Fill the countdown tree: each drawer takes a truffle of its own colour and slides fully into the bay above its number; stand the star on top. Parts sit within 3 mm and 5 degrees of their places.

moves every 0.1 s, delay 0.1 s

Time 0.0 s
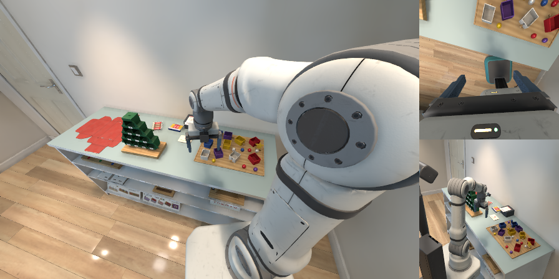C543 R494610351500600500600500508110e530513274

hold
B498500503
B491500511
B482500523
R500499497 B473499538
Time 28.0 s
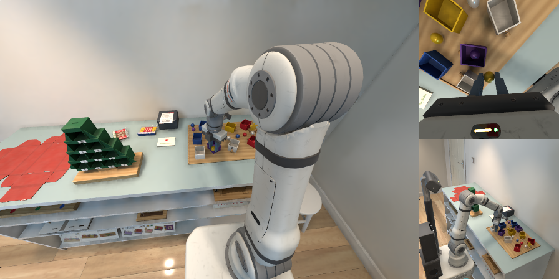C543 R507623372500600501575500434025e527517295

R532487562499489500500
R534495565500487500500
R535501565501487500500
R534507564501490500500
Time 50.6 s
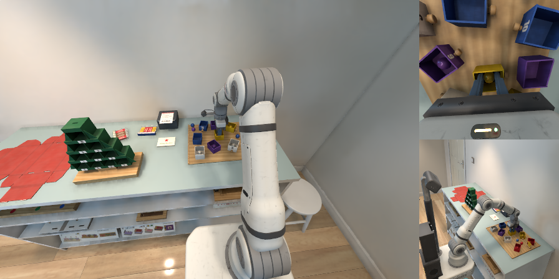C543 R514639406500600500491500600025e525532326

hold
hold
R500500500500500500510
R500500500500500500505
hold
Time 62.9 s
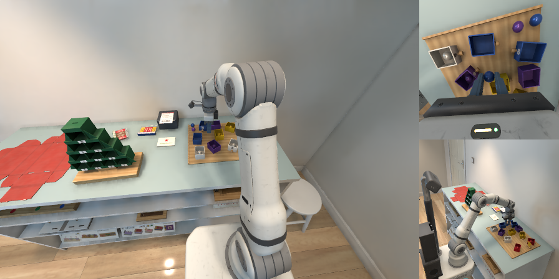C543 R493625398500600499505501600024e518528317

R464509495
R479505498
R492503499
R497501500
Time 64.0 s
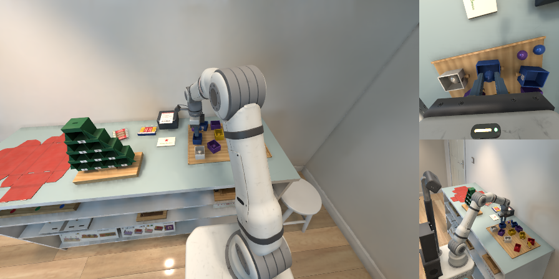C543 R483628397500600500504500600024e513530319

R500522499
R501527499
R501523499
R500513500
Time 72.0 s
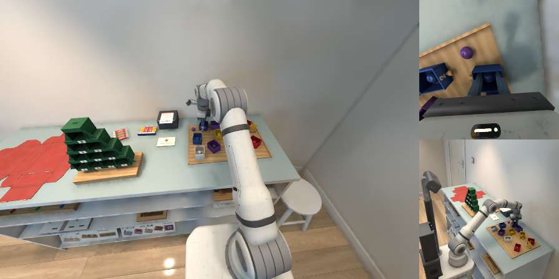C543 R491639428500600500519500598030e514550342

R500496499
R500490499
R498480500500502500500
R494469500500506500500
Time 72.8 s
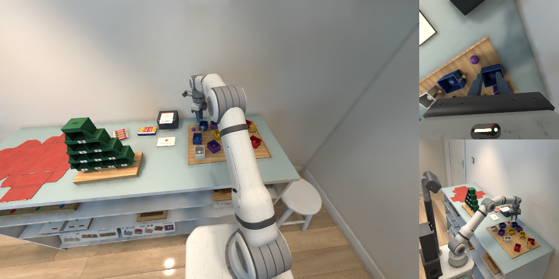C543 R482626426500600500544500590030e510548339

R477507482500514500500
R486507487500507500500
hold
R499502499
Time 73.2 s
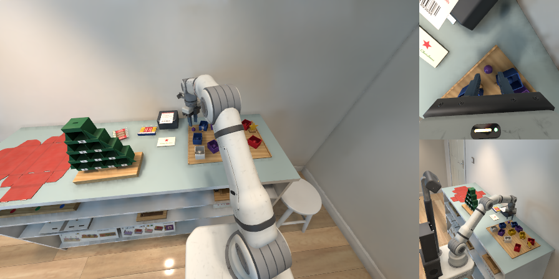C543 R475629421500600500555500583039e507546336

R500500499500500500500
hold
hold
hold
R500505500
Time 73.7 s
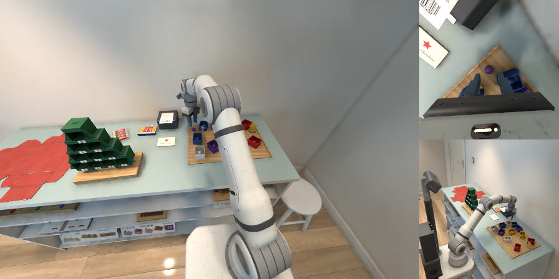C543 R475629421500600500555500583039e507546336

R500511500
R500522499
R500528499
R500524499
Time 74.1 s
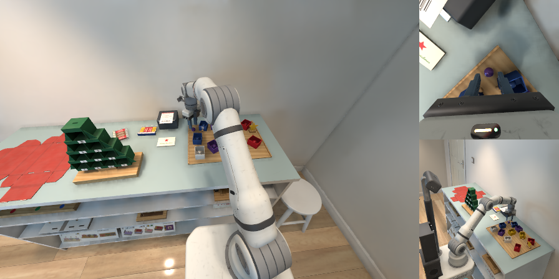C543 R475636420500600500555500583039e507548338

R499513500500500500483
hold
R500500499
hold
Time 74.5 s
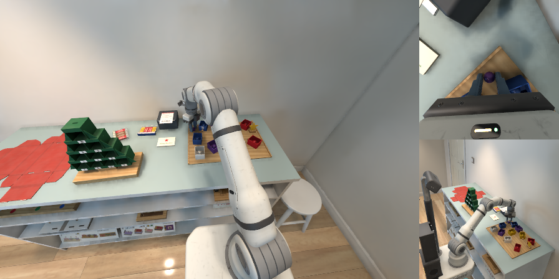C543 R475640420500600500555500583026e506549339

hold
hold
R500499500500500500497
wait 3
R500493500
R501485500501501500500
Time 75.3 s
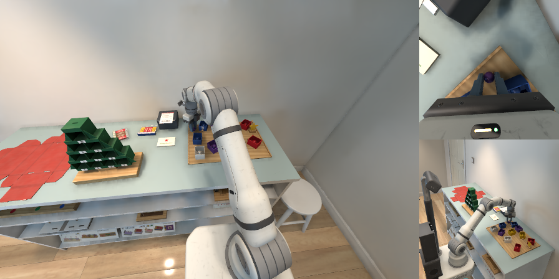C543 R475639420500600499555500583024e506548338

R505471502501505500500
R512462505500511500500
R525462511500523500500
R538472515500533500500
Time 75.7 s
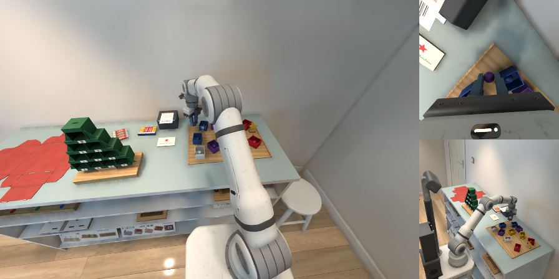C543 R480626422500600500568500574024e510545336

R549488513500540500500
R554501509499541500500
R552509507500536500500
R546511507500529500500
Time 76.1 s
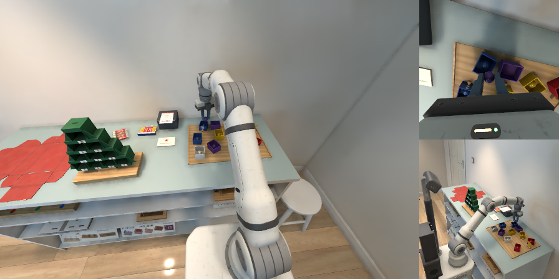C543 R500624427500600500596500528024e519544338

R532511506500520500500
R520509504500512500500
R509506502500505499500
hold
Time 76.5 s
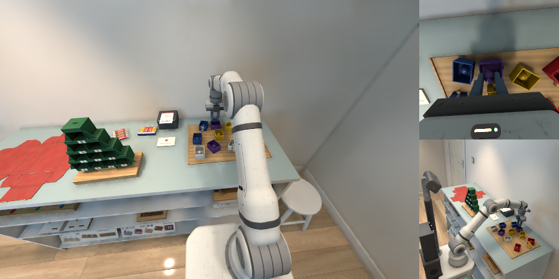C543 R510628428500600500600500508024e523545339

hold
R500500500500500500500
hold
R500500500
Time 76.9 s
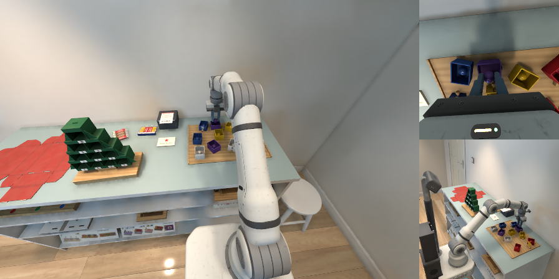C543 R510628429500600500600500508024e523545339

hold
hold
R500504501
R501511501
R501521501
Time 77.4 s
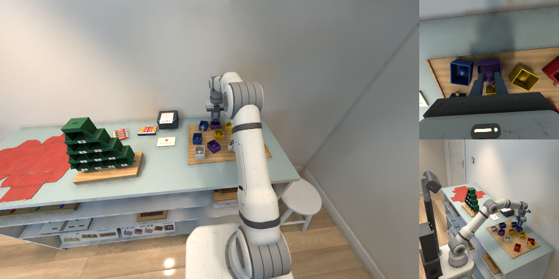C543 R510630429500600500600500508024e523545340

R501527501
R500522501
R500513500
hold
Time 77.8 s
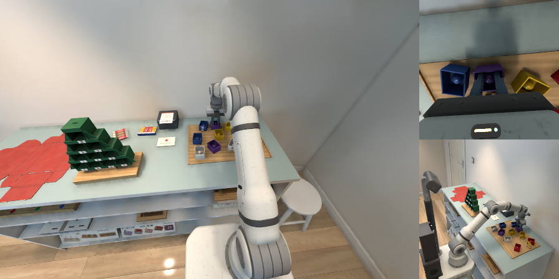C543 R510639429500600500600500508024e523548342

hold
hold
R500500500500500500506
hold
hold
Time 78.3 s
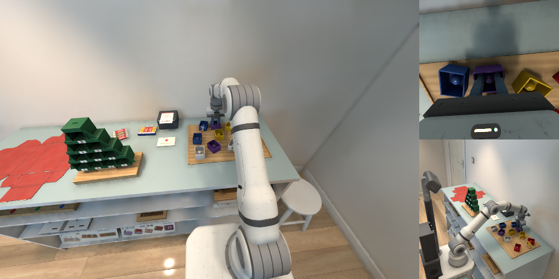C543 R510639429500600500600500508030e523548342

hold
R500498500
R500493500
R500485500
R499471499501501500500
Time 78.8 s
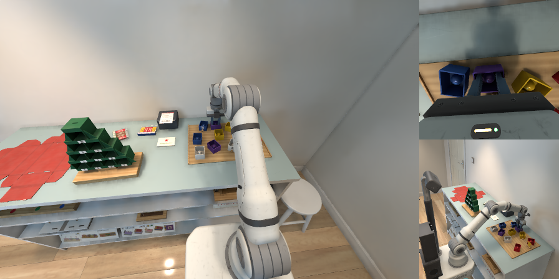C543 R510637429500600500600500508030e523547342

R496459497504502500500
R485454490512505501500
R474459483521510501494
R465473477528514499500
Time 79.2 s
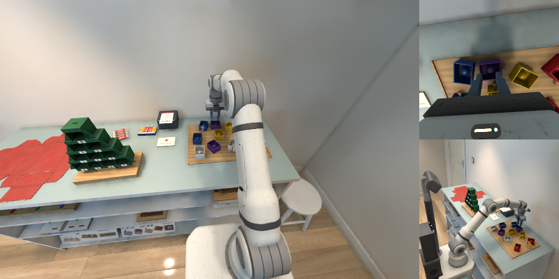C543 R506622427500599511600500503030e521535329

R462486476532515497500
R465501478529513497500
R472509483523510498500
R483515491513507499500
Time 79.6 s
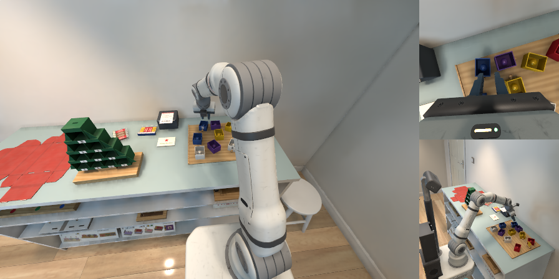C543 R492618418508587548599499485024e516525311

R492515497506503500500
R499510499502501500500
R501505500
hold
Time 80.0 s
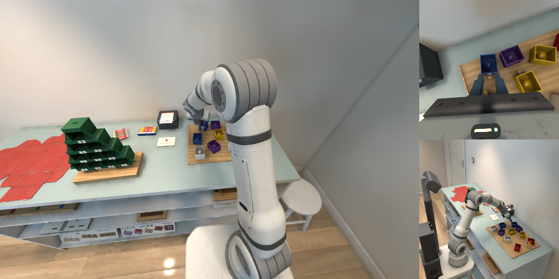C543 R489623416511583555598500481024e514525311

hold
hold
hold
hold
R500504500
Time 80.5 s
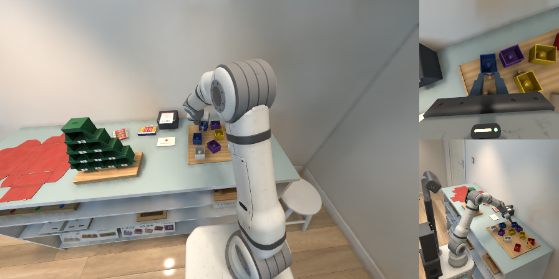C543 R489623416511583555598500481024e514525311

R500510500
R500523500500499500500
R500533501
R500536501
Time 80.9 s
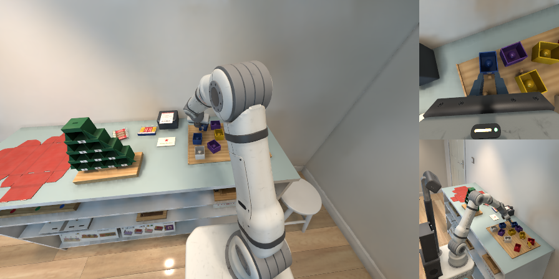C543 R489631417510583555598500481024e513527315

R500530502
R500518502
hold
R500501501
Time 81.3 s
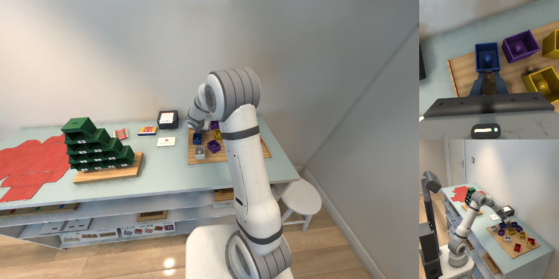C543 R489640417510583555598500481024e511531319

R500500500
R500500500500500500476
hold
hold
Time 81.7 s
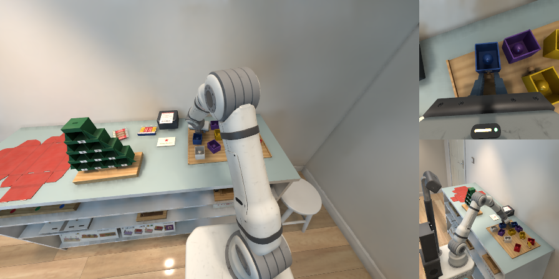C543 R489640417510583555598500481013e511531319

hold
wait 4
R500495500
R500489499
R496476495
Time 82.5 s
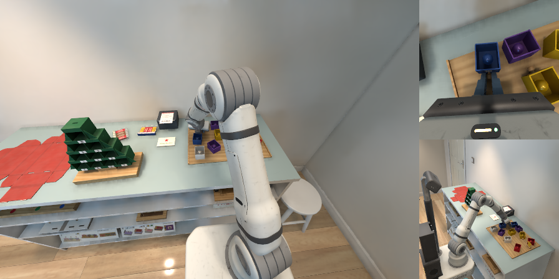C543 R489639417510583555598500481011e511530318

R491466488500499500500
R480460474500498500500
R471461462500497500500
R463465452500496500500
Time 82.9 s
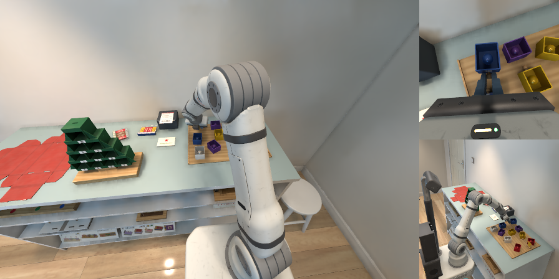C543 R483625410509583555599500483011e512523306

R460469448500496500500
R459472445499496500500
R459472445499496500500
R461472444499496500500
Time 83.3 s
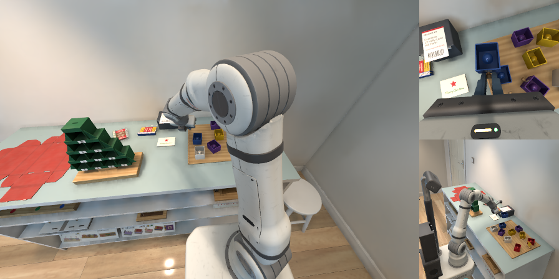C543 R468613390506583556599500489011e514517291

R463472443499496500500
R465472441500496500500
R466472441500496500500
R467472440499496500500
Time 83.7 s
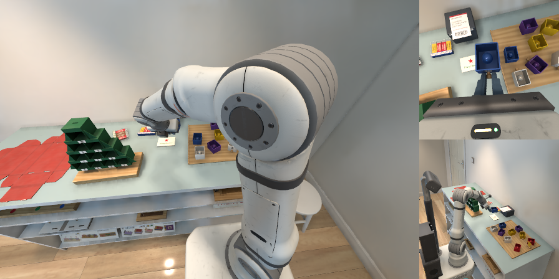C543 R453601367504582557600500494011e517514279

R466472441499496500500
R463473443499495500500
R459474445500495500500
R453477448500496500500
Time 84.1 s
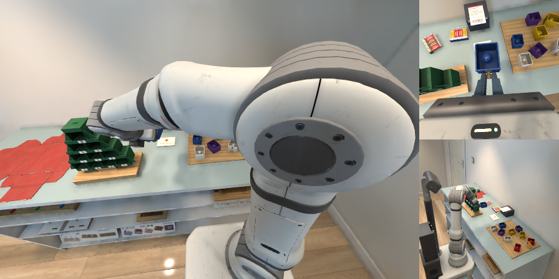C543 R439590344500583556600500500011e519514273

R448479452500496500500
R442483458499496500500
R438485463499495501500
R435488468500495501500
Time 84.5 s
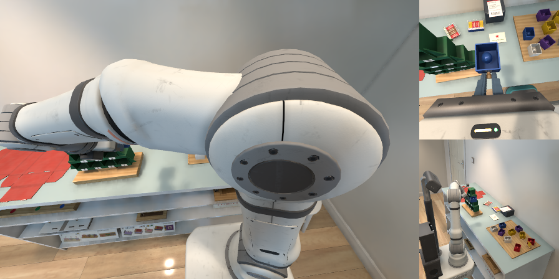C543 R418582326497583556600500506011e506516272

R436490472500496500500
R442492479500496500500
R452495487
R467497498500498501500
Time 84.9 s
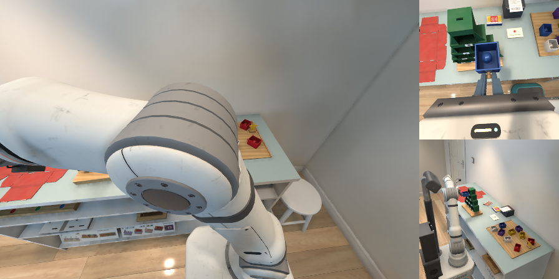C543 R394578316494583555599499511011e488524272

R480499506
R490500508
R497501506501499500500
R500500503
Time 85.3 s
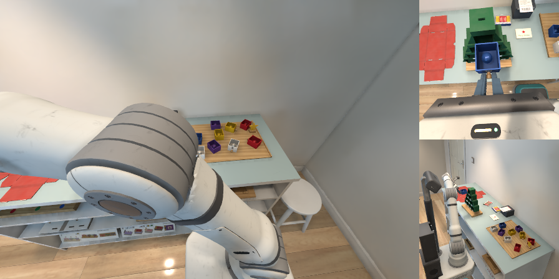C543 R386578317493583555599500512011e483527273

hold
hold
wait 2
R499502503
R498506506
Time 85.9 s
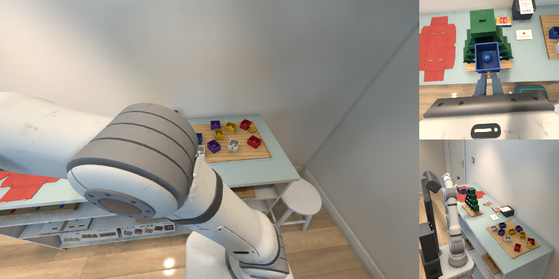C543 R386578318493583556599500513011e483527273

R496511512500500501500
R495515516500499501500
R496513514
R497508508
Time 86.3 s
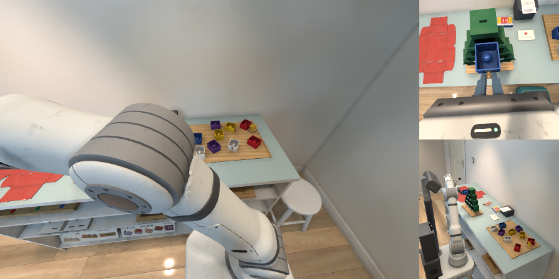C543 R384583323492583556599500514011e481528275

R499502502
R500500501501500500500
hold
hold
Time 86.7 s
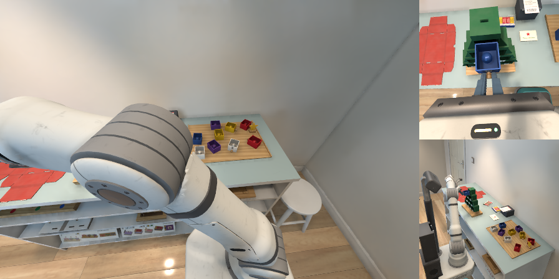C543 R384584324492582556599500514011e481528275

R500499499
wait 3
R500500501
R500500502
R500500503
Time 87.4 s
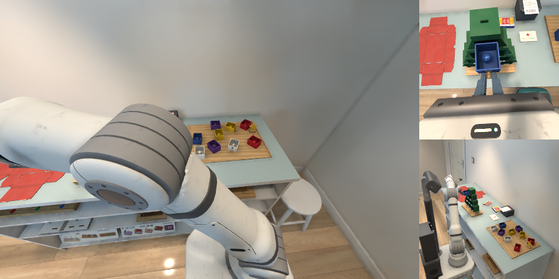C543 R384584324492582556599500514011e480528275

R499500504
R499500506
hold
hold
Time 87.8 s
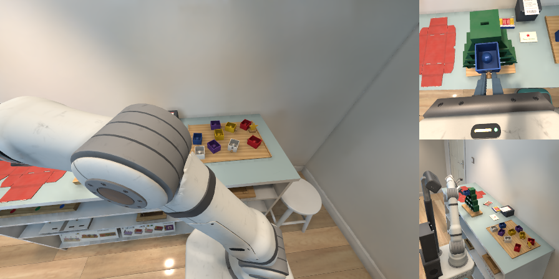C543 R384584326492582556599500514011e480528276

hold
R500500504
R499500509
R498501517
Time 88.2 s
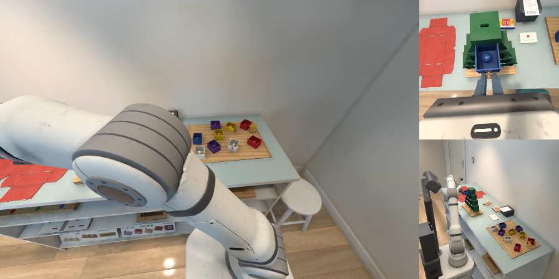C543 R383584328492582556599500514011e480529277

R496501523
R496500527
R496499526
R497499519
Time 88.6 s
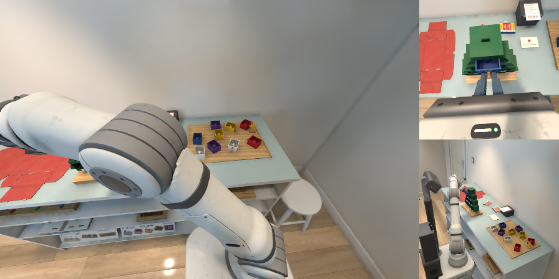C543 R382584337492582556599500514011e477531281

R498500511
hold
hold
hold
R500500500500499500513
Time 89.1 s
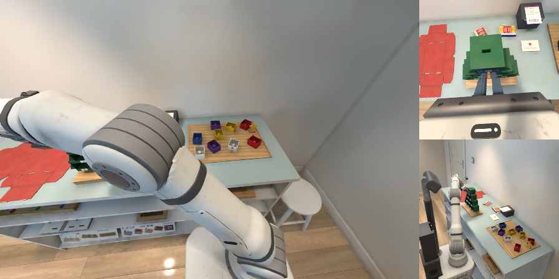C543 R382584340492582556599500514011e476532282

hold
R501499500500500500500
hold
R501499497
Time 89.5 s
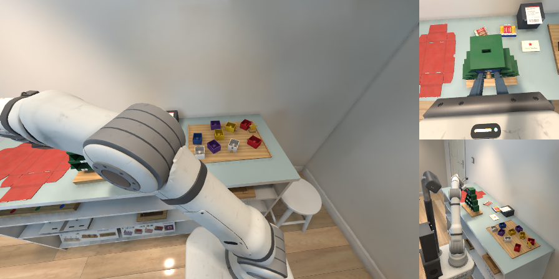C543 R382584340492582556599500514024e477532282

R501498491
R507497487500498500500
R517496486499496500500
R532499495498491500500
